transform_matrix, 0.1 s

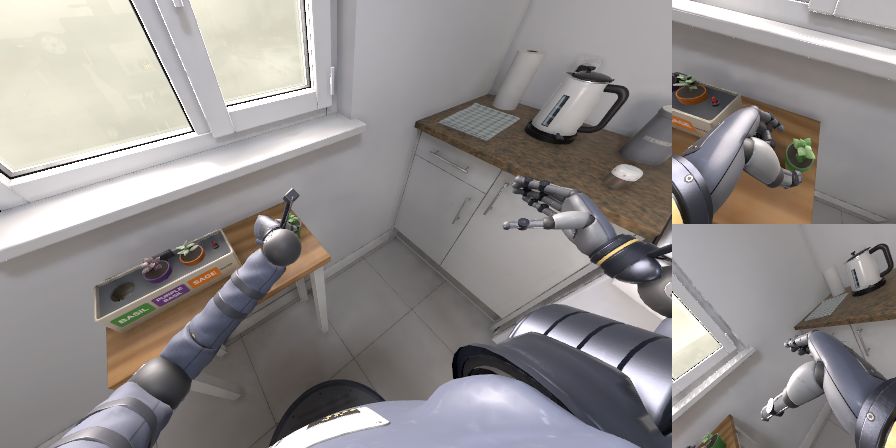R 307 -465 295, 78 56 -26, 61 -76 20, 96, tips 15 -12 123, 21 106 124, 4 106 125, -13 107 122, -28 104 102. L 584 -31 104, 54 -45 -71, -64 -77 0, 48, tips 15 -3 124, 15 -90 125, 6 -43 74, -10 -40 66, -22 -39 59. Base. Camera 124 -27 590, 63 -23 -75, -34 -94 0
right matrix: 0.084 0.614 0.785 0.307 0.316 -0.763 0.564 -0.465 0.945 0.201 -0.259 0.295; gripper: 0.096; thumb: 0.015 -0.012 0.123; index: 0.021 0.106 0.124; middle: 0.004 0.106 0.125; ring: -0.013 0.107 0.122; little: -0.028 0.104 0.102
left matrix: 0.545 -0.637 0.545 0.584 -0.450 -0.771 -0.451 -0.031 0.707 0.001 -0.707 0.104; gripper: 0.048; thumb: 0.015 -0.003 0.124; index: 0.015 -0.090 0.125; middle: 0.006 -0.043 0.074; ring: -0.010 -0.040 0.066; little: -0.022 -0.039 0.059
base: 0.000 0.000 0.000

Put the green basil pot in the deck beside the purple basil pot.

right matrix: 0.084 0.614 0.785 0.307 0.316 -0.763 0.564 -0.465 0.945 0.201 -0.258 0.295
left matrix: 0.544 -0.638 0.544 0.587 -0.450 -0.770 -0.453 -0.033 0.708 0.001 -0.706 0.100; gripper: 0.049; index: 0.015 -0.091 0.125; little: -0.021 -0.039 0.059
